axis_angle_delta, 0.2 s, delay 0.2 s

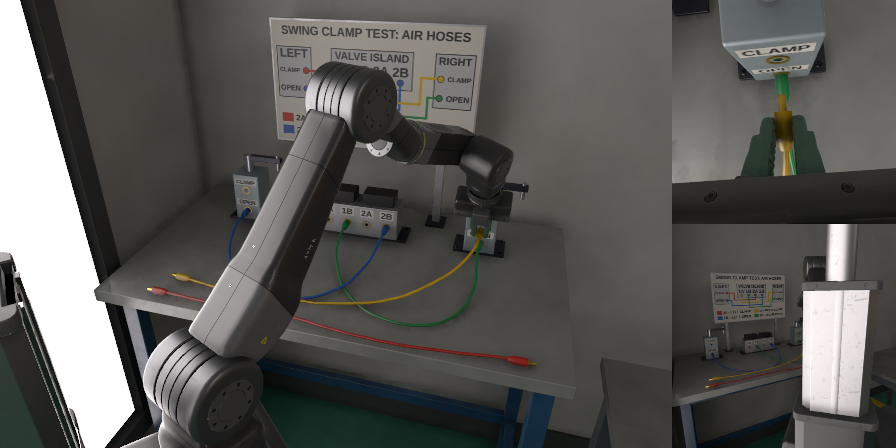R 744 193 955, 31 28 -91, 66 -75 0, 15. Base. Camera -45 -547 1562, 43 76 -49, 86 -50 -2

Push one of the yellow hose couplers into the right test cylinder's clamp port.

position: 1.2 1.1 -0.1; rotation: 0.06 -0.45 0.89 0.7; gripper: 0.0
